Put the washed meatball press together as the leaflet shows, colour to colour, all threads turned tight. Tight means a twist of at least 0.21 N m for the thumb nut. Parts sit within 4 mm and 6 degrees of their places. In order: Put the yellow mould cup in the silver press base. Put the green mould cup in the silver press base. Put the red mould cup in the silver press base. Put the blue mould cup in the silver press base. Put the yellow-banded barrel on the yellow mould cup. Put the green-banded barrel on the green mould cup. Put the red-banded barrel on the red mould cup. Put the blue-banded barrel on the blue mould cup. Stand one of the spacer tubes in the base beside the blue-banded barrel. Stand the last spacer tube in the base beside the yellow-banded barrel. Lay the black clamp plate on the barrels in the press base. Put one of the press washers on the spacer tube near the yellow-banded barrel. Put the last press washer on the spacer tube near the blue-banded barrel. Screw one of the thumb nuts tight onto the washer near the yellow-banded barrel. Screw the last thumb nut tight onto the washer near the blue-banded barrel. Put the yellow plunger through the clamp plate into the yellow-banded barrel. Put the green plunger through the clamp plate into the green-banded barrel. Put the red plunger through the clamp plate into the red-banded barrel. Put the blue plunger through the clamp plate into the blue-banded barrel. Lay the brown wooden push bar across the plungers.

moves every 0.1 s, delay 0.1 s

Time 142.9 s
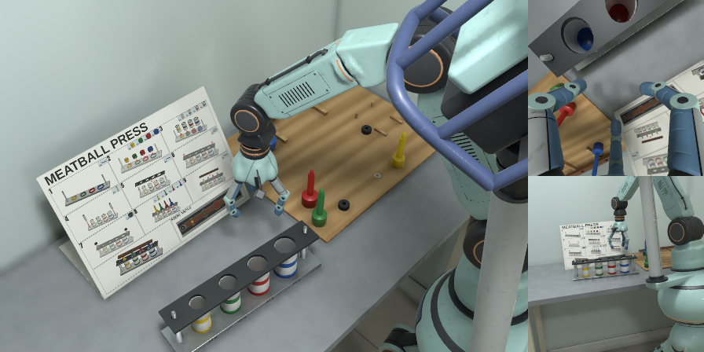C547 R497751467498600497405499531074t500448647i536521644m465520642e561636439

R508505538501480499500t500509499i489494489m510494491
R507506538502479499500t500512492i490494492m510495494
R505508537502479500500t500512489i490494496m509495498
R502509538501480500500t500512488i492496499m505497499
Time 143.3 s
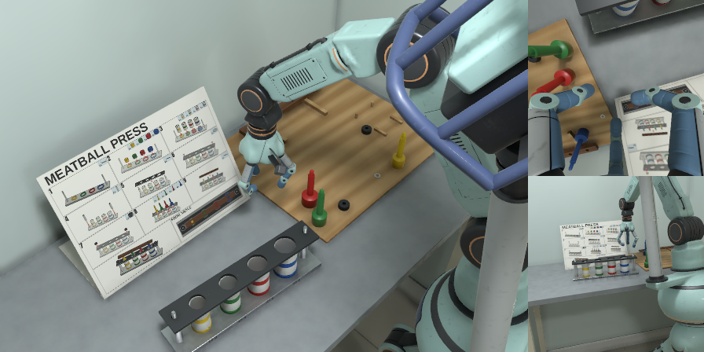C547 R500754481499600498400499504049t500460642i525515633m476514633e560639444

R499511539501480500500t500511493i495497500m504498500
R496514540501480500500t500508497
R493516540502480500500t500506499m501499500
R489519542502479500500t500505500
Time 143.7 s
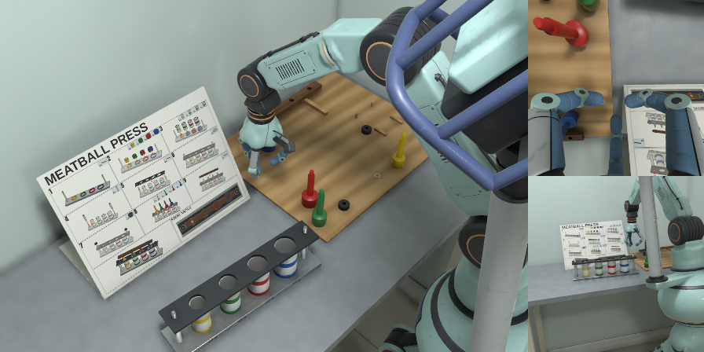C547 R499759498500600498403499474032t500473633i519511633m481511633e556646453

R489525539501481500500t500500501m501499499
R491532532501484500500t500503500m500500499
R494531520501489501500
R497525509501495501500t500503499
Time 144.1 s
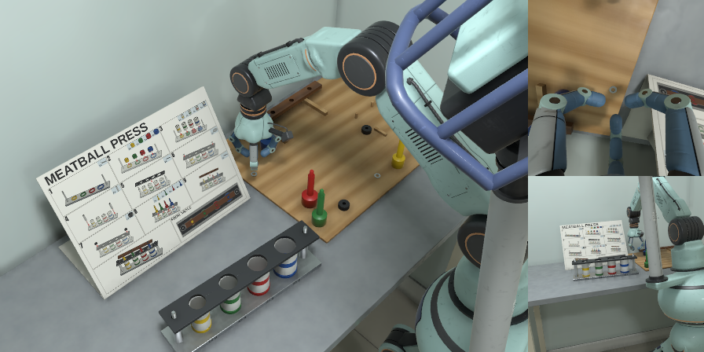C547 R495772514501600499414500448028t500477633i519511633m481511632e548662465

R499515503m500500501
R500507500
hold
hold
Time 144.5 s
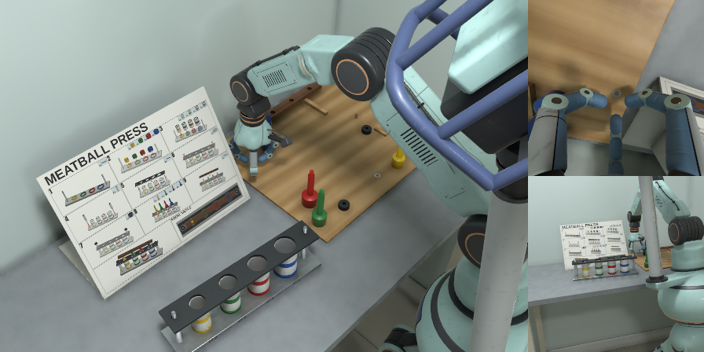C547 R495776515500600499415500447028t500478633i519511633m481511633e547664466

hold
hold
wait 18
R500506500
R500513499
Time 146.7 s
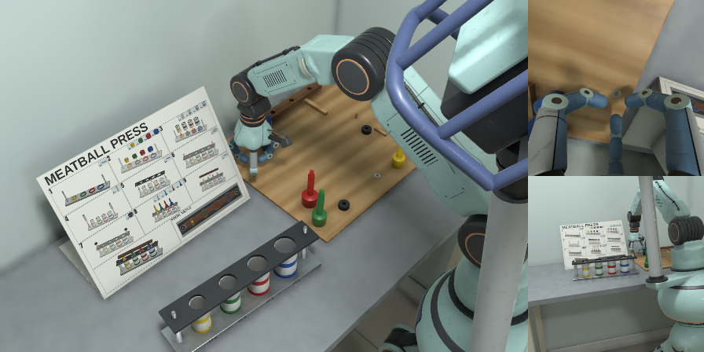C547 R495777515500600500415500447028t500478633i519511633m481511633e547664467

R500516499
R500515500
R500511500
R500507500
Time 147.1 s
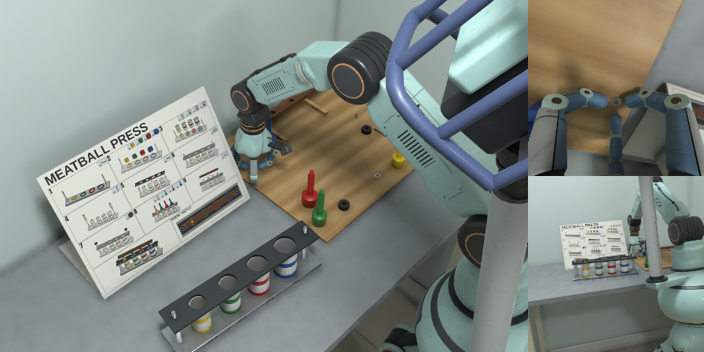C547 R495783515500600500415500447028t500478633i519511633m481511633e545667468

R501506500
R500505500
R500503500
hold
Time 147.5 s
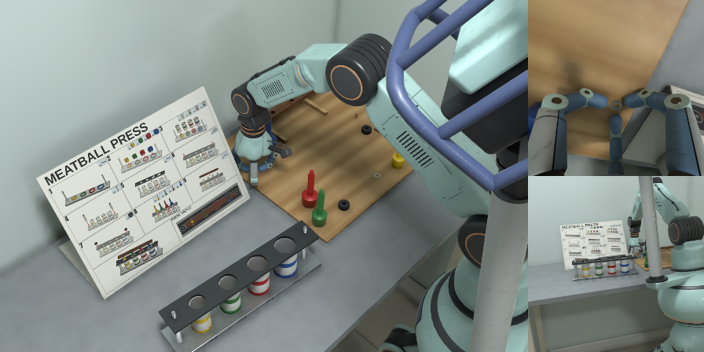C547 R495785515500600500415500447027t500478632i519511633m481511633e545668468

hold
Rt500505500i496498500m504498500
hold
Ri496498500m504498500
Rt500503500i496498500m504498500
Rt500503500i496498500m504498500
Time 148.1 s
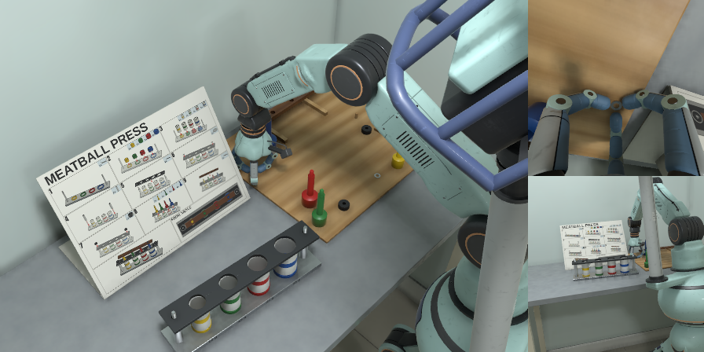C547 R495785515500600500415500447019t500483632i515509632m485509632e545668468

Ri496498500m504498500
Rt500503501i496498501m504498501
Rt500503501i496498501m504498501
Rt500501501i499499501m501499501
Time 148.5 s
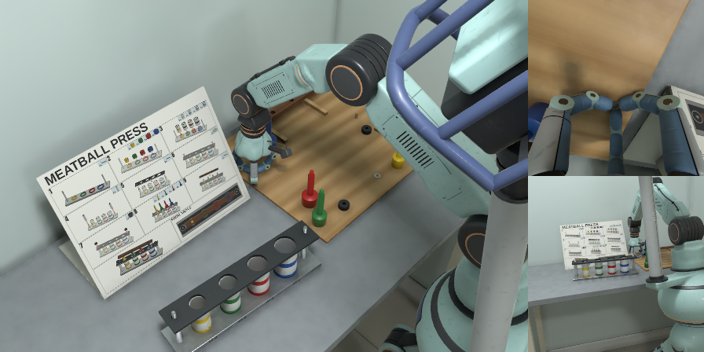C547 R495785515500600500415500447010t500486632i511506632m489507632e545668468

Rt500501498i497498497m503498497
Rt500504496i494496494m506496494
Rt500506495i491495492m509495492
R500500500i491495494m509495494
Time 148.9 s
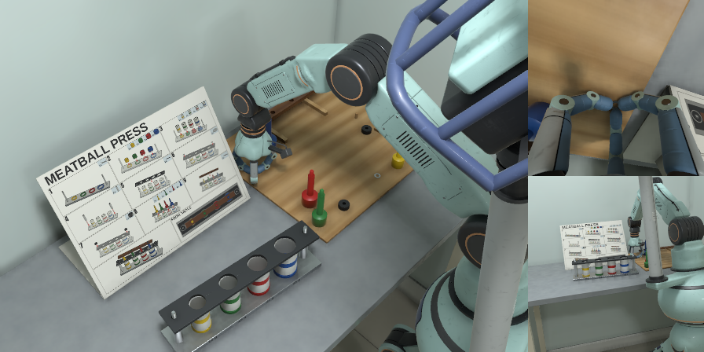C547 R495785515500600500415500447010t500486632i511506632m489506632e545668468

R500498500
R500495500
R500492500
R501487500
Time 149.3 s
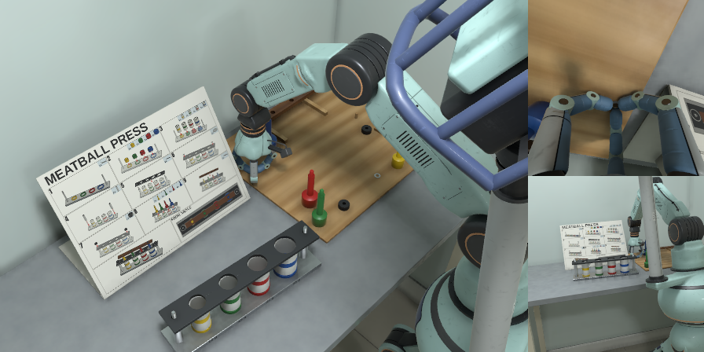C547 R495783515500600500415500447010t500486632i511506633m489506633e545667468

R501482499
R502473495
R504465489
R508463480500501500500
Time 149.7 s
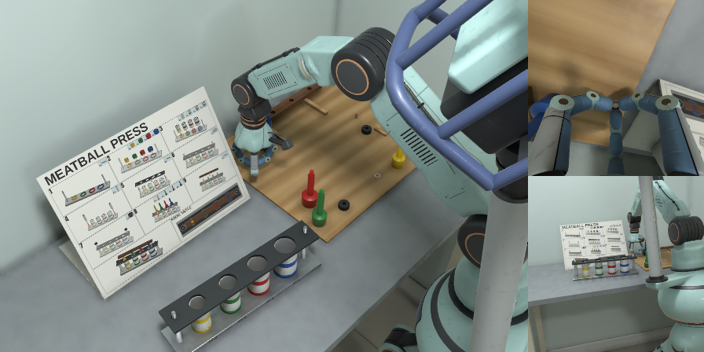C547 R495776514500600500415500447010t500486632i511506633m489506633e547663466

R513466469
R517472461500501499500
R519477457500502499500
R519480454499502499500
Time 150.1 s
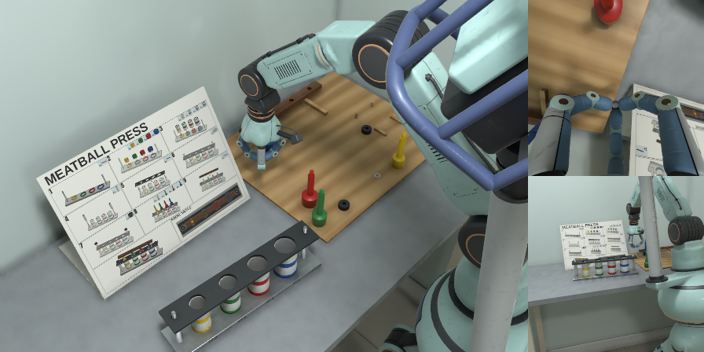C547 R500761502500600501414500449010t500486632i511506633m490506633e555648455

R518482454499502500500
R514484452499502500500
R508485450499502499500
R501487448499502499500
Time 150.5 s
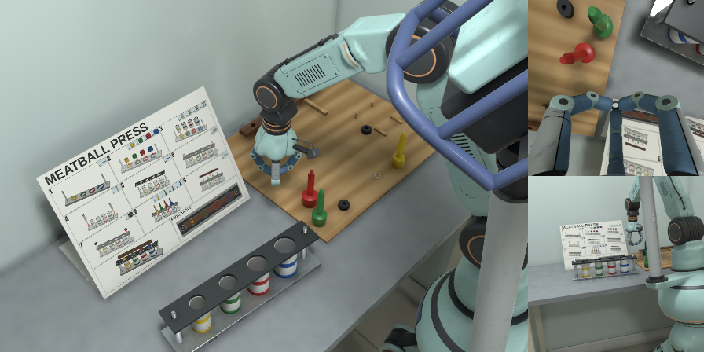C547 R508753482499600501413500451010t500486632i511506633m490506633e564636443

R494489449499502499500
R487492449499503499500
R481494451499503500500
R476496454499502500500
